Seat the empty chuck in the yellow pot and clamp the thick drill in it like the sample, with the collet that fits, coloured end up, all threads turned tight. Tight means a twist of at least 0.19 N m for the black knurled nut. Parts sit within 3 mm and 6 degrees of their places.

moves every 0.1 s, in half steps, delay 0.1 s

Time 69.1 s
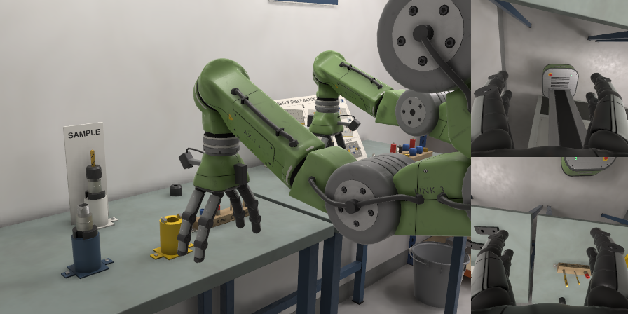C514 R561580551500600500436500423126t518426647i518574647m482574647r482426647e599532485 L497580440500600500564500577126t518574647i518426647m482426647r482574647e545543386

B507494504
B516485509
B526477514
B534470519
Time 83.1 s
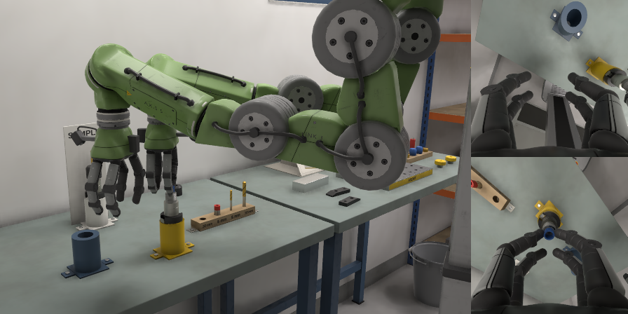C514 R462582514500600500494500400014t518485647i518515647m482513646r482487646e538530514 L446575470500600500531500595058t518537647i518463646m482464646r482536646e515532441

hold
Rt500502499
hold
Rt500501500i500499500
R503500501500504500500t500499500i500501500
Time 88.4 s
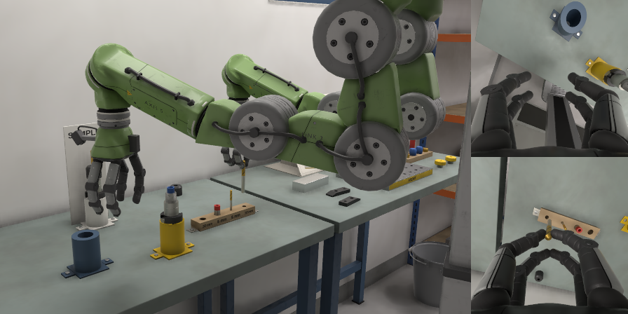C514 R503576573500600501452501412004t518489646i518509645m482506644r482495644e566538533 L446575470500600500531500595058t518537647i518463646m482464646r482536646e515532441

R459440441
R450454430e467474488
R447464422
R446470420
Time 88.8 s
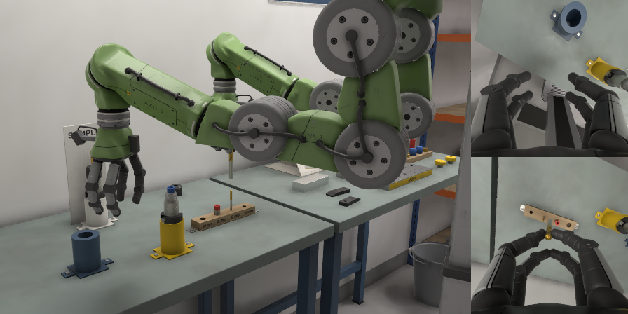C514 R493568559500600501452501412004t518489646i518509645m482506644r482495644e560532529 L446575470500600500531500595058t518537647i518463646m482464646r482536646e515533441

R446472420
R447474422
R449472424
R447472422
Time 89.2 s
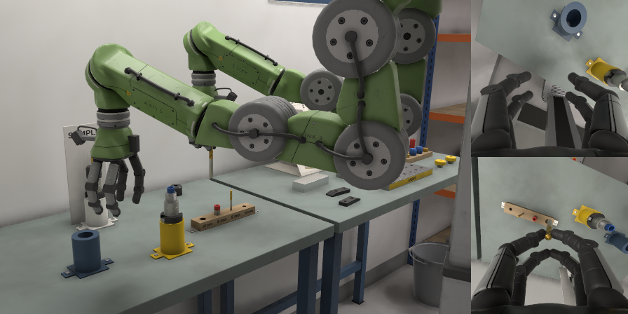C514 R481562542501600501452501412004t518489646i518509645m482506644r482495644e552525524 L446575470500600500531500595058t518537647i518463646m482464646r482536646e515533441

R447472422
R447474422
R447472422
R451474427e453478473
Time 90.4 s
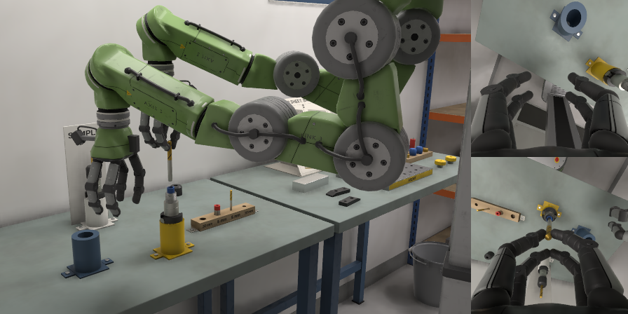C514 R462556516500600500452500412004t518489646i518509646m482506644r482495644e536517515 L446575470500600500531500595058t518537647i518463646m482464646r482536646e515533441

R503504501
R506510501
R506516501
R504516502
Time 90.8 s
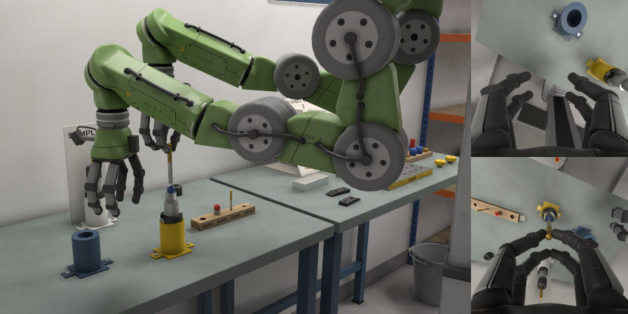C514 R462559516500600500452500412004t518489646i518510646m482506644r482495644e536518515 L446575470500600500531500595058t518537647i518463646m482464646r482536646e515533441

R504516502
R503520501
R503526498
R503532498
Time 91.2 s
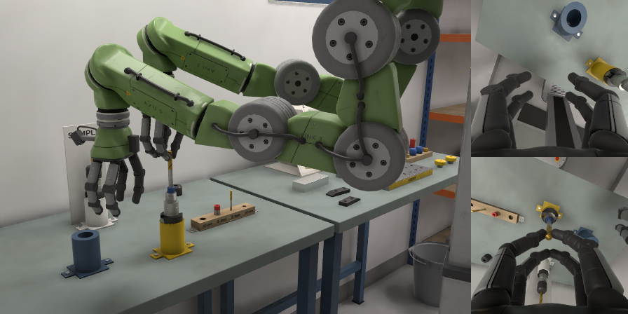C514 R462564515500600500452500412004t518489646i518510646m482506644r482495644e537522515 L446575470500600500531500595058t518537647i518463646m482464646r482536646e515533441

R503534501
R504536500
R503524501
R503512501
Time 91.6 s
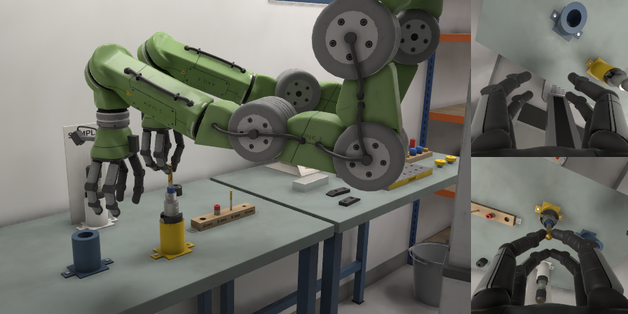C514 R462571515500600500452501412004t518489646i518510646m482506644r482495644e537527515 L446575470500600500531500595058t518537647i518463646m482464646r482536646e515533441

hold
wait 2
Rt500506497i500491496m500493497r500507497
R506498501500504500500t500499500i500499500m500499500r500501500
Ri500501500m500501500r500499500
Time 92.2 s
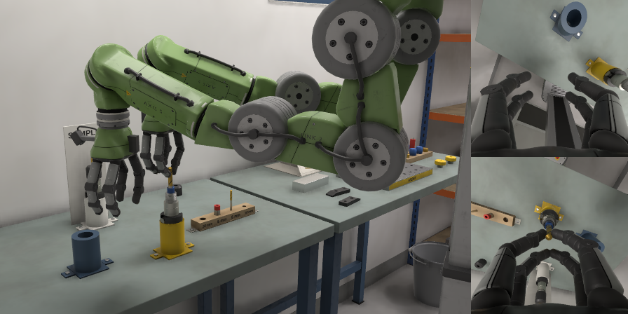C514 R462572515500600500452500412005t518489646i518510646m482506644r482495644e537527515 L446575470500600500531500595058t518537647i518463646m482464646r482536646e515533441

R504492502501504502500t500499500i500502500m500502500r500498500
R502470503503504505500t500499500i500502500m500502500
R504450510505504509500t500498500i500502500m500503500r500498500
R503448536506502510500t500491500i500509500m500510501r500489501
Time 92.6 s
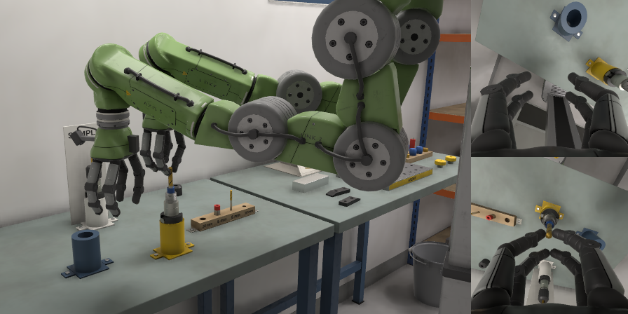C514 R462567516498600502449500414009t518487646i518512646m482509644r482493644e539525514 L446575470500600500531500595058t518537647i518463646m482464646r482536646e515533441

R500460566506502510500t500485500i500515500m500517501r500482501
R496494582504504510500t500481501i500519501m500521502r500477502
R496524589506502510500i500516500m500518501r500481501
R495538592508502509500
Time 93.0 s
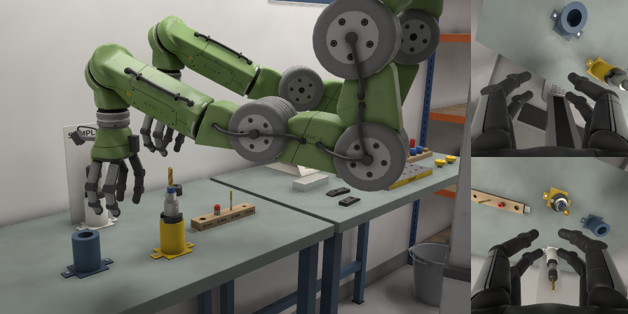C514 R461563531490599506447500415041t518470647i518527647m482526646r482474646e540528521 L446575470500600500531500595058t518537647i518463646m482464646r482536646e515533441

R497540591507502512500
R498540588507502512500
R497540586507504512500
R497540586507504512500
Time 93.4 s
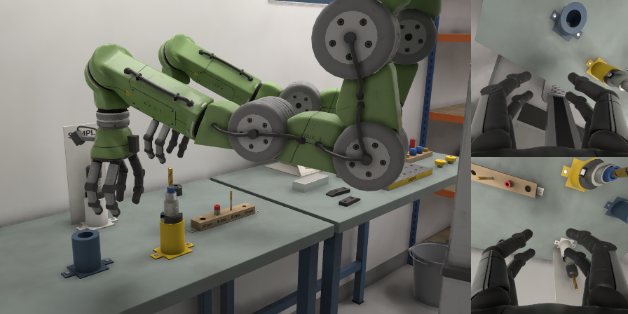C514 R459572551483598511446500416053t518466647i518534646m482534646r482466646e541537528 L446575470500600500531500595058t518537647i518463646m482464646r482536646e515533441

R496540589509502511500
R496542589509502511500
R496540589507502512500
R496540589507502512500
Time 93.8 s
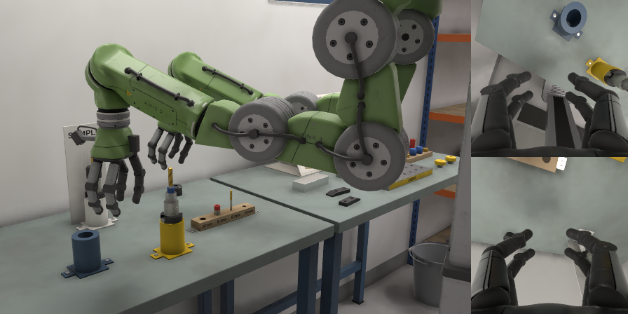C514 R458581571476596516444500417053t518466647i518535646m482534646r482466646e543543535 L446575470500600500531500595058t518537647i518463646m482464646r482536646e515533441

R496540589510504513500
R497540586510504513500
R497540586507502512500
R495540588507502512500
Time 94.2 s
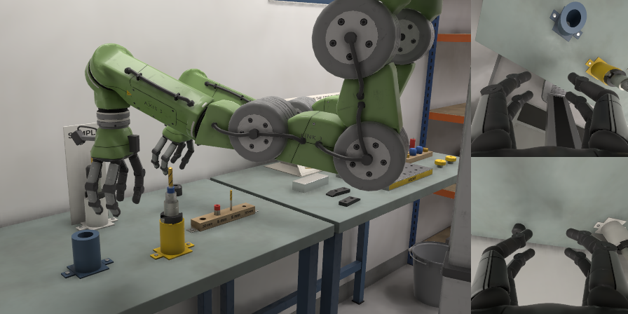C514 R456590591469592522442500418053t518466647i518535646m482534646r482466646e543546542 L446575470500600500531500595058t518537647i518463646m482464646r482536646e515533441

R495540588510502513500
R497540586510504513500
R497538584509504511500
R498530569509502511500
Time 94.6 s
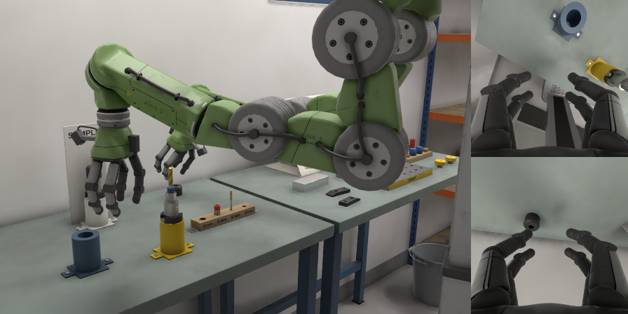C514 R455600610463589528441500419053t518466647i518535646m482534646r482466646e542545551 L446575470500600500531500595058t518537647i518463646m482464646r482536646e515533441

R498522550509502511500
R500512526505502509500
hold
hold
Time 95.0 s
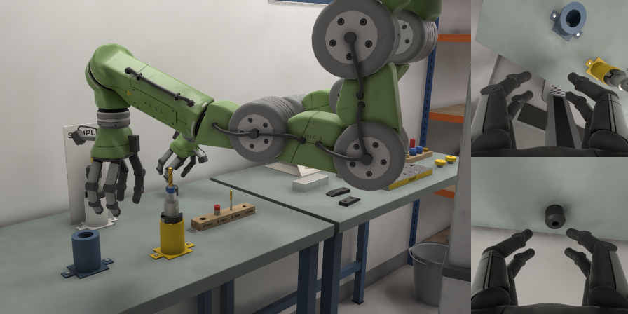C514 R454604620458585532440500420053t518466647i518535646m482534646r482466646e542545554 L446575470500600500531500595058t518537647i518463646m482464646r482536646e515533441

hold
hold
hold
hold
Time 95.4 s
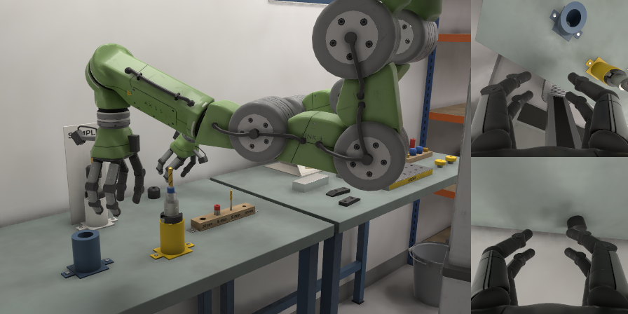C514 R454604620458585532440500420053t518466647i518535646m482534646r482466646e542545553 L446575470500600500531500595058t518537647i518463646m482464646r482536646e515533441

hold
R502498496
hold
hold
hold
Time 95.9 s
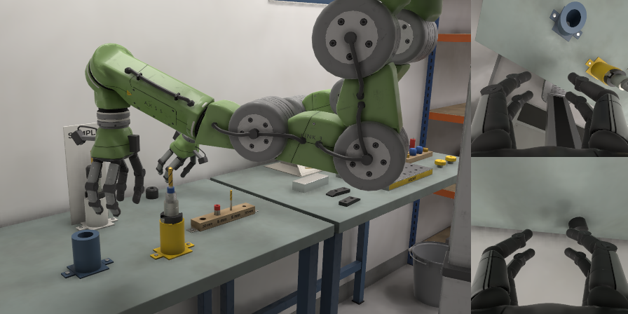C514 R454604620458585532440500420053t518466647i518535646m482534646r482466646e542545553 L446575470500600500531500595058t518537647i518463646m482464646r482536646e515533441

R485498491508496509500e503498489
R466498479515494521500
R451496469518492526500
R441498466518492526500
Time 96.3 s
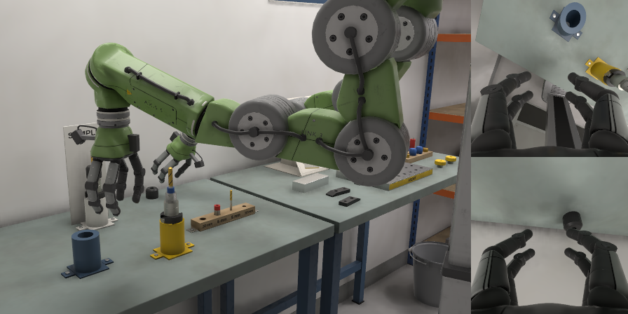C514 R446604616446576537443500418053t518466647i518535646m482534646r482466646e544548549 L446575470500600500531500595058t518537647i518463646m482464646r482536646e515532441

R446496470518492526500
R460498477516492526500
R480498486510496517500
R497496495504498507500
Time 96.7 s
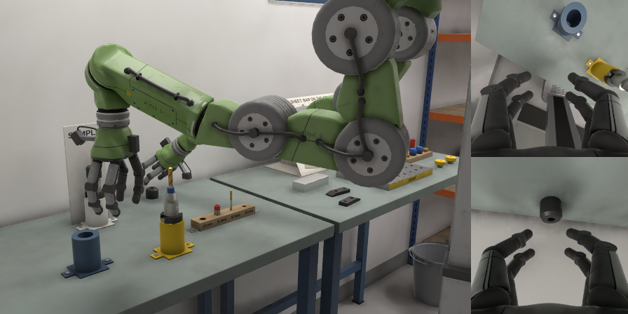C514 R437603612434562542447500415053t518466647i518535646m482534646r482466646e544552545 L446575470500600500531500595058t518537647i518463646m482464646r482536646e515532441

hold
hold
R502498499
hold
R501506497
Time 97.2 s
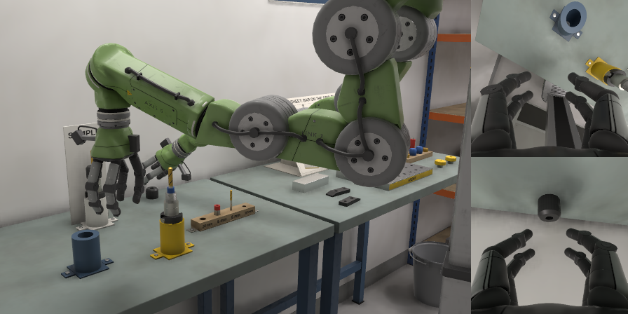C514 R437603612433562542447500415053t518466647i518535646m482534646r482466646e544553545 L446575470500600500531500595058t518537647i518463646m482464646r482536646e515532441

R502518496
R503526498
R502528499
R502528499
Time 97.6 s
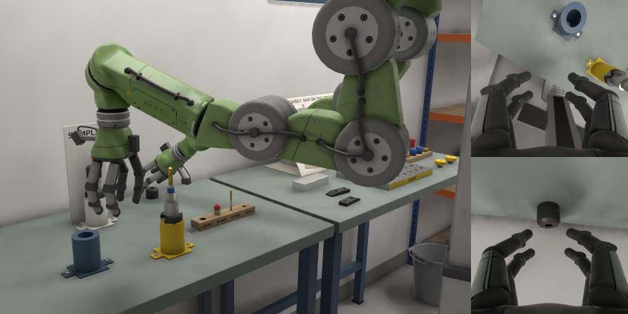C514 R437607612433562541447500415053t518466647i518535646m482534646r482466646e543552546 L446575470500600500531500595058t518537647i518463646m482464646r482536646e515532441

R503526498
R503518498
hold
hold
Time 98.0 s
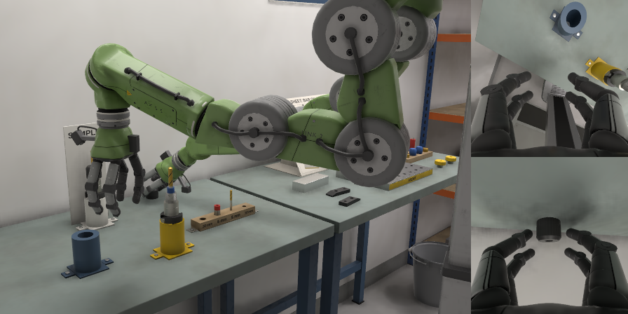C514 R437613612433562541447500415053t518466647i518535646m482534646r482466646e542552546 L446575470500600500531500595058t518537647i518463646m482464646r482536646e515532441

hold
R503498498
hold
Rt500506499i500495500m500495500r500505500
Rt500511499i500489500m500490500r500511500
Rt500506499i500492499m500492499r500508499
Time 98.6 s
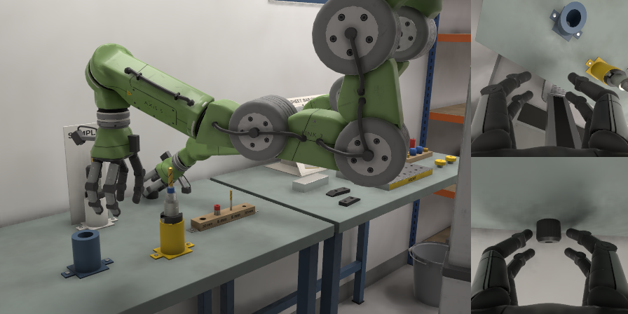C514 R437613611433562542447500415049t518468647i518533646m482532646r482468646e542552546 L446575470500600500531500595058t518537647i518463646m482464646r482536646e515532441

Rt500501500i500499500m500499500r500501500
Ri500497500m500497500r500502500
Rt500507499i500490498m500491498r500509498
Rt500516495i500477493m500478493r500523493
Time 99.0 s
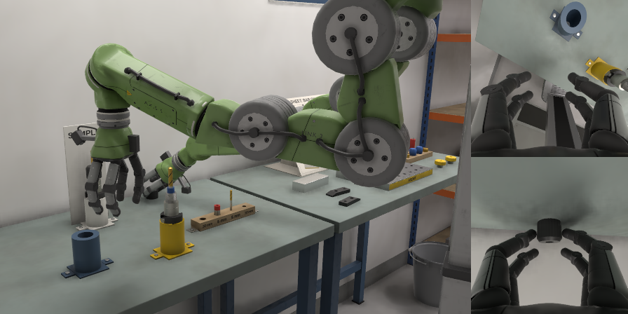C514 R437613611433562542447500415037t518473646i518526646m482525646r482475646e542552546 L446575470500600500531500595058t518537647i518463646m482464646r482536646e515532441

Rt500524492i500468487m500470487r500531487
Rm500476490
Ri500471489m500488496r500512496
R502484496500498500500t500516495i500477492m500498501r500502501
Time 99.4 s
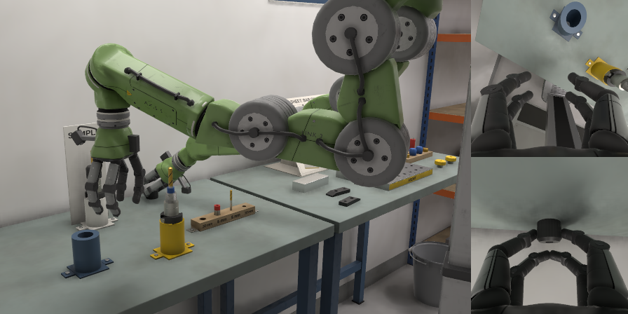C514 R437613612433562542447500415032t519476646i518524646m482506640r482494639e542552546 L446575470500600500531500595058t518537647i518463646m482464646r482536646e515532441

R505462490500492500500t500512497i500483495m500503503r500497503
R510444470500488500500t500508498i500487497m500507503r500494503
R518442442500488500500t500507499i500490498m500509503r500492503
R525442422501488502500t500505499i500492499m500509503r500491503
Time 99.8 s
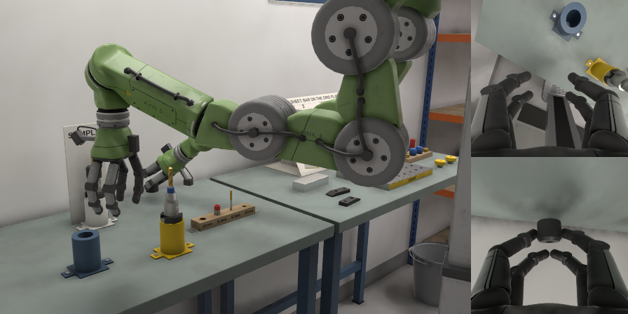C514 R439603605430562537454500411034t519475646i518525647m482511643r482489643e549557542 L446575470500600500531500595058t518537647i518463646m482464646r482536646e515532441

R526448416501488502500t500504499i500494498m500508502r500492502
R524450413500488500500i500495499m500506502r500493502
R522452414498488501500t500503499m500505501r500495501
R523452415500486500500i500496499r500496501
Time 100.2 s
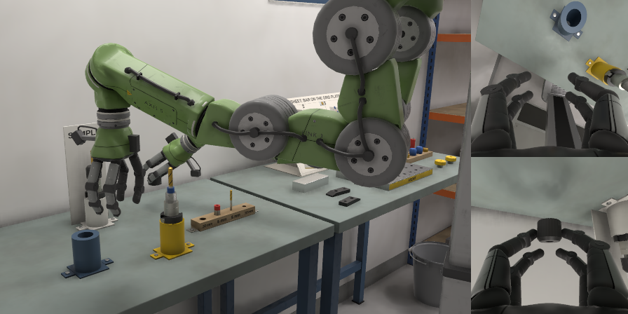C514 R445591584427561530463500407035t519475647i518526647m482520646r482480646e559562532 L446575470500600500531500595058t518537647i518463646m482464646r482536646e515532441

R523452415500486500500r500498500
R525450414500486500500t500505499i500492498m500498500r500502500
R525450414498486501500t500507498i500489497m500494498r500506498
R525452414497488499500t500509498i500487496m500493498r500508498
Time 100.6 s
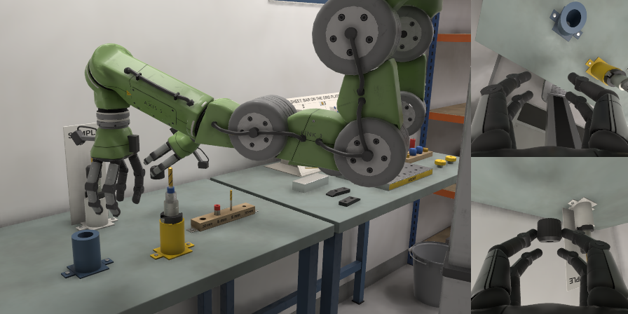C514 R450582567424561523471500404035t519475647i518525647m482519645r482481646e566564525 L446575470500600500531500595058t518537647i518463646m482464646r482536646e515532441

R525452414499488498500t500508498i500489497m500495498r500505498
R523452415500486500500t500506499i500491498m500501500r500499500
R523450415500486500500t500504499i500493498m500504501r500496501
R525450414500488500500i500495499m500505502r500495502
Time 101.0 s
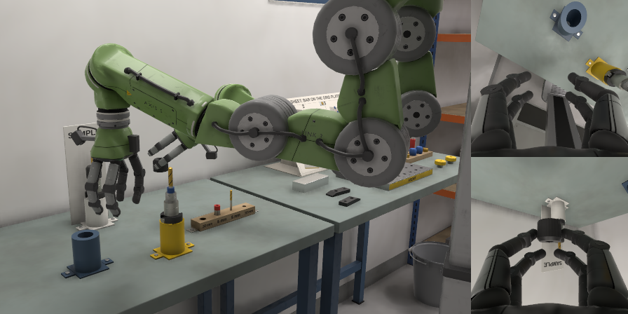C514 R455571549423561516480501402035t519475647i518525647m482516644r482484644e572564520 L446575470500600500531500595058t518537647i518463646m482464646r482536646e515532441

R525452414500488500500t500503499m500505502r500495502
R525452414497486499500i500496499
R525450414497486499500i500496499r500497500
R525452414500486500500t500503499i500497499m500502500r500498500
